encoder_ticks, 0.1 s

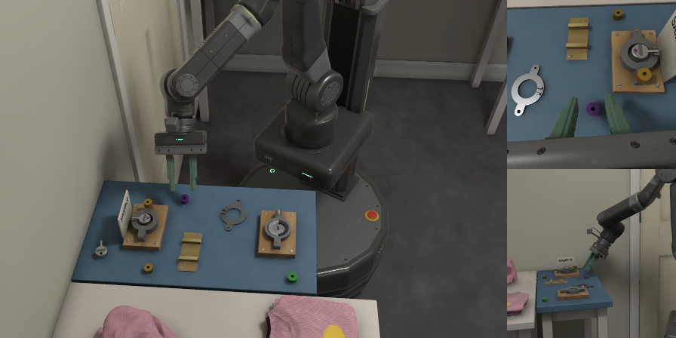R joints 16 22 94 41 45 106, 543 -79 833, 51 34 -79, 56 -83 0, 35. Torso joints 253. Base. Camera 1190 514 1792, -58 -37 -72, -53 85 0
2225,2297,3118,2512,2565,3255,35,253,0,0,2048

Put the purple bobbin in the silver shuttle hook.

2223,2296,3119,2509,2561,3258,35,253,0,0,2048
